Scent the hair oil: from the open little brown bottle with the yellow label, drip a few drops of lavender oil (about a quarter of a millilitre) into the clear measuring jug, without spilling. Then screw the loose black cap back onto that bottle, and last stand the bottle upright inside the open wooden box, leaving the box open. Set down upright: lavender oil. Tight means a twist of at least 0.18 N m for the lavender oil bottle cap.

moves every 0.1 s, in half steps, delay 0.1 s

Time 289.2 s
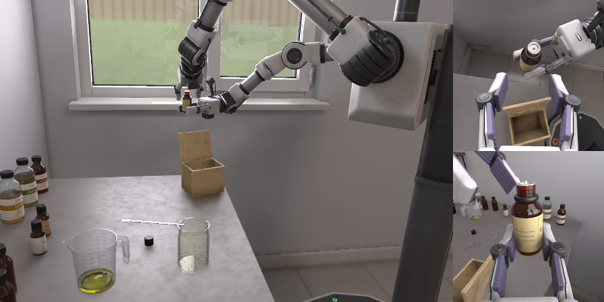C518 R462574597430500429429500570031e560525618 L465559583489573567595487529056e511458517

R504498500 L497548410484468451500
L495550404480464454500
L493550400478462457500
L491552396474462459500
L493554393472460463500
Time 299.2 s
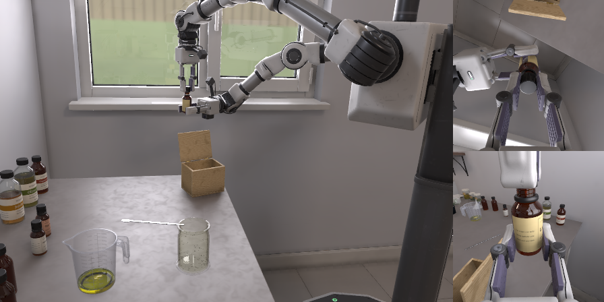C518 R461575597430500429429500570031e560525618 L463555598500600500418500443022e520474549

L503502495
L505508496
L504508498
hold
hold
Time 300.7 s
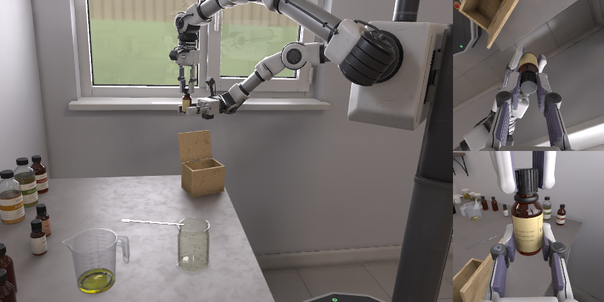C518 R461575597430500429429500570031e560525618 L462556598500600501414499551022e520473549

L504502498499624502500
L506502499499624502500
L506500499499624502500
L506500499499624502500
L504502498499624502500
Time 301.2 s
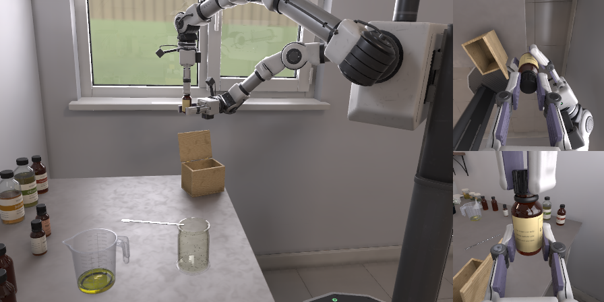C518 R461575597430500429429499570031e560525618 L462556598500600501500499600022e519474549

L504502498499624502500
L504500498499624502500
L504500498499622502500
L504500498499622502500
L504500498499622502500
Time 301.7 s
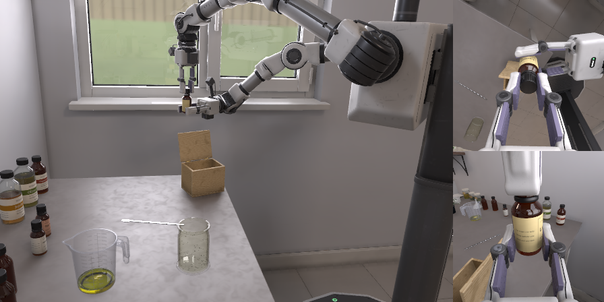C518 R461575597430500429429499570031e560525618 L462556598500600501586499551022e519474549

L504500498499622502500
L504500498499622502500
L504500498500622500500
L504500498500622500500
L504500498499624502500
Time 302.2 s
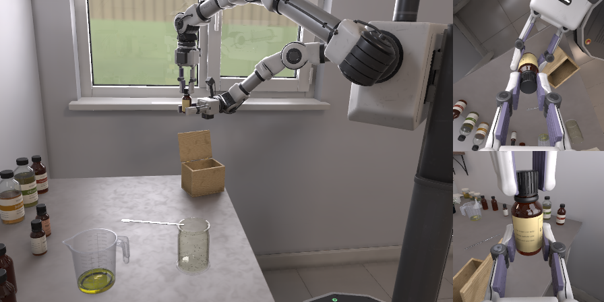C518 R461575597430500429429499570031e560525618 L462556598501600501588500453022e519474549

L504498498501622503500
L504498498500622500500
L504498498500624500500
L504500498499618502500
L504500498499592502500
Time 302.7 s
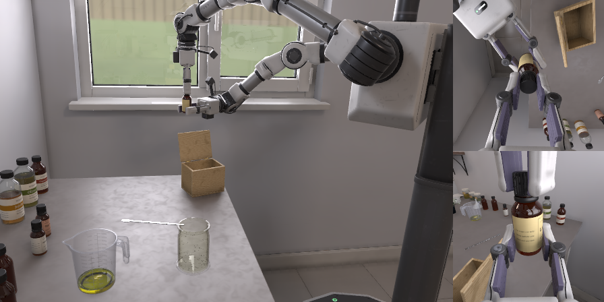C518 R461575597430501429429500570031e560525618 L462556598501600501504501400022e519474549

L504498498500560500515
L504498498500532500500
hold
hold
L504498500500496500500
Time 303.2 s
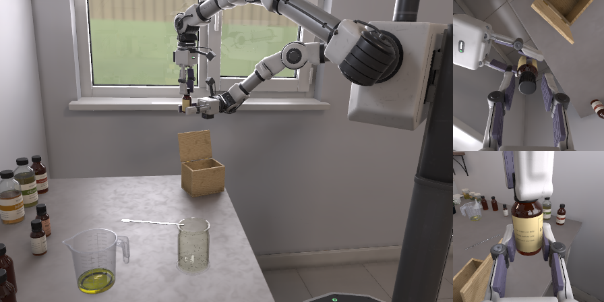C518 R461575597430500429429500570031e560525618 L462556598501600500457501410037e519474549

L504498500503484502500
L503498499505468503500
L504496498511442505500
L504496498516420505500
L504498498520404506500
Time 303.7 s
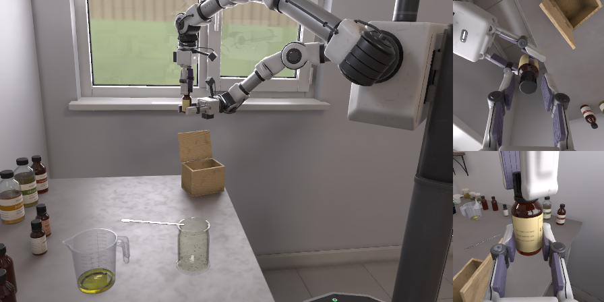C518 R461575597430500429429500570031e560525618 L462556598499600504476503403037e520472548

L503498499524396504500
L503498499526396500500
L504498500528396497500
L506496499530396494500
L504496498533396493500
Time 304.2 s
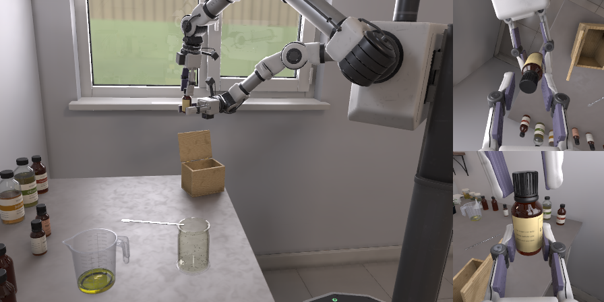C518 R461575597430500429429500570031e560525618 L462556598487598518556522420037e524464545

L504496498535398490500
L503498499538400486500
L503500499542400482500
L503498499544402481500
L503498499543408478500
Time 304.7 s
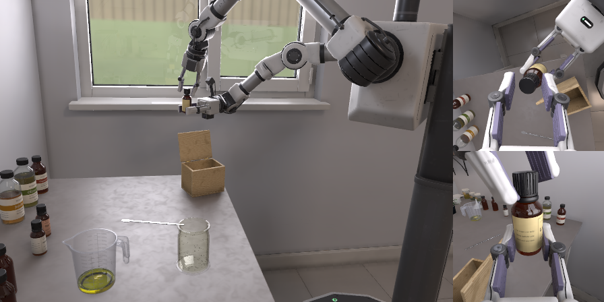C518 R461575597430500429429500570031e560525618 L463556598475592531597526500037e527458543

L503498499541418477500
L504498498534436481500
L504498498524456489463
L506498499513478494500
hold
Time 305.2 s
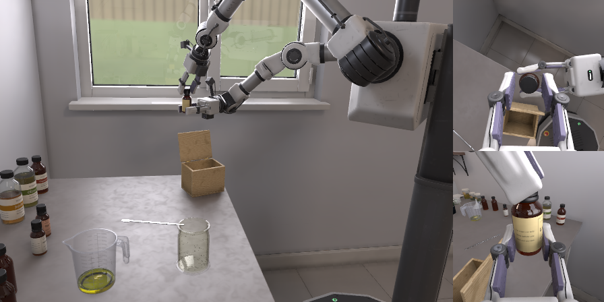C518 R461575597430500429429500570031e560525618 L462556598466585540578501562032e529456542

hold
hold
L503500499500510500500
L503500499500522500500
L504498498500538500500
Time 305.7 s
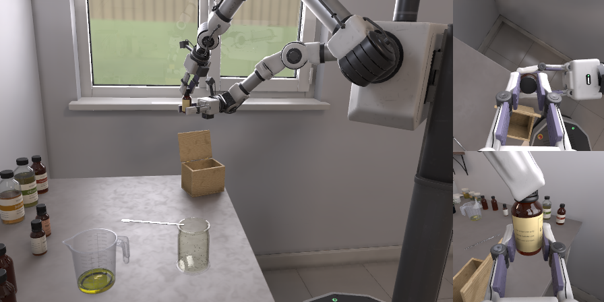C518 R461575597430501429429500570031e560525618 L463556598466585542578500563022e529456542

L504498498500554500500
L504498498500564500500
L504500498500570500500
L504500498500572500500
L504498500500574500500
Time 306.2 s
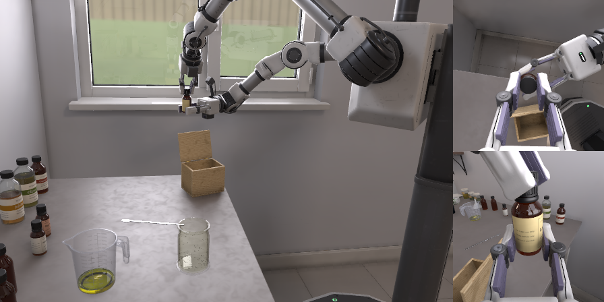C518 R461575597429501430430500571031e560524618 L462556598487585552597500524022e519459535

L504498500500572500500
L504498500500574500500
L503498499502572501500
L503498502502572501500
L504498500502570501500
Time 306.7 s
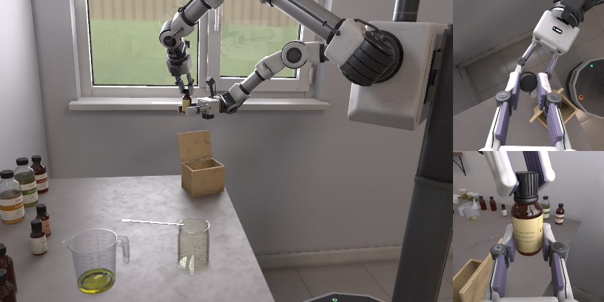C518 R461575597429501430430500571031e559524618 L462556598519585550593500464022e509470533

L506500502500566500500
L504500500500552500500
L506500499501536498500
L506498499
L507498497500508500500
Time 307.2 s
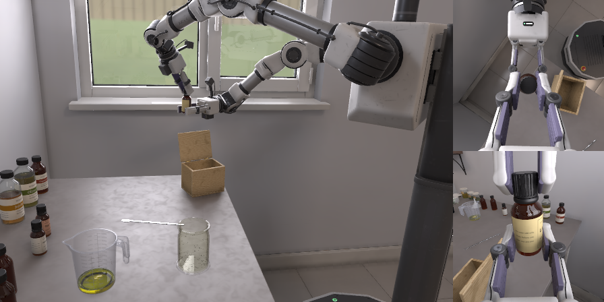C518 R461575597429501430430500571031e559524617 L462556598541584536566500425022e504485537

hold
L506498499
hold
R506496502499496502525
hold
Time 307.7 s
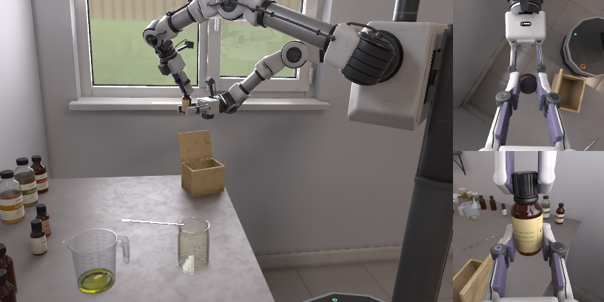C518 R461575597429501430430500571031e559524617 L462556598541584535565500424022e504485537

hold
hold
R511496502500500500516 L502496497
R518496509 L497496486500496500500
R530496524500500500521 L490494472500492500500
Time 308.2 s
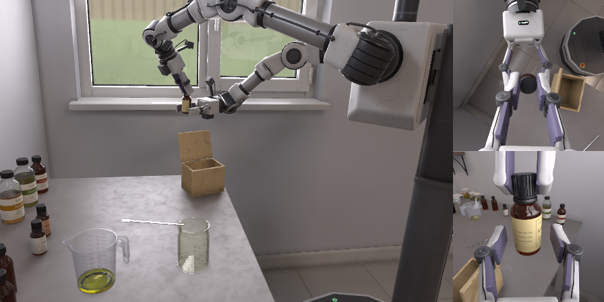C518 R461575597430501429429500570067e560525618 L462556598541584534564500423022e503486537

R543496537 L483494456499488502500
R553496546500500500514 L490498441499482502500
R558496550 L509504434498474503500
R553496544 L535512432496468502500
R540494533 L557518430496464502500
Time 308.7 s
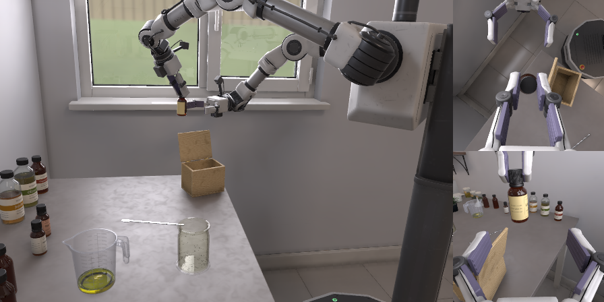C518 R471575606429501430430500571096e561517624 L459557587536585539573500432022e503477529

R525496521 L571522431497462501500
L573526431498462499500
L568530435498462499500
L559538443501464498500
L544550457501464498500
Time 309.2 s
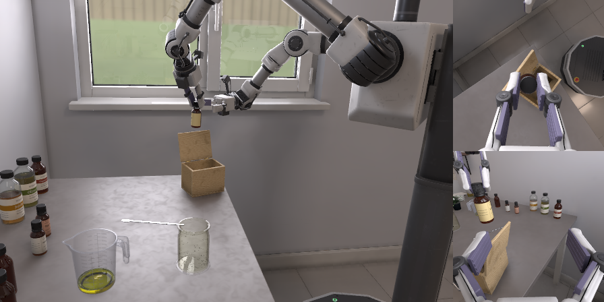C518 R476574611429501429429500571096e563515628 L474563570521585548591501459022e508459513

L526564474498468499500
L514574490498470499500
L507578497500472500500
R504498500 L503568499500478500500
L501550498499484502500
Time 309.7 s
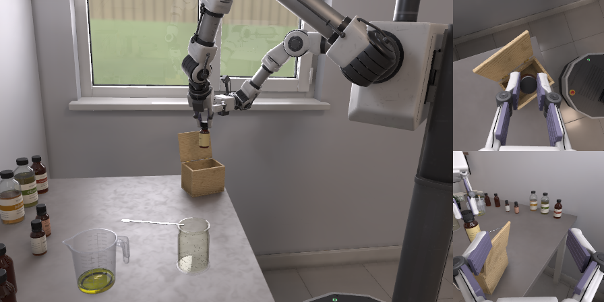C518 R476574611429501429429500571096e563515628 L480579564508585553599500485022e504463510

L503528499499490502500
L506510499
L504500500500498500500
hold
hold
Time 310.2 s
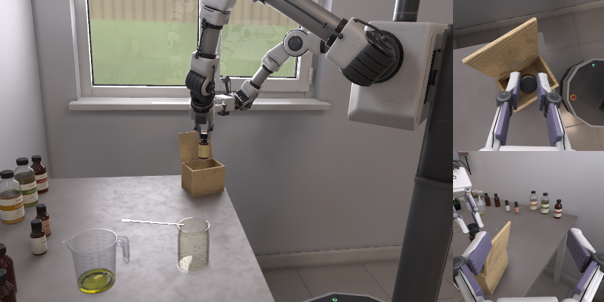C518 R476574611429501429429500571096e563514628 L480586564504585553600500494022e502468513

hold
hold
hold
R507496500
hold
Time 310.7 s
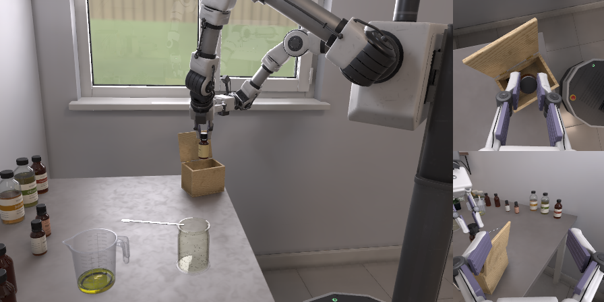C518 R476574611429501429429500571096e563514628 L480586564504585553600500494022e501468513

R506496502
hold
hold
L503510499
L502526501
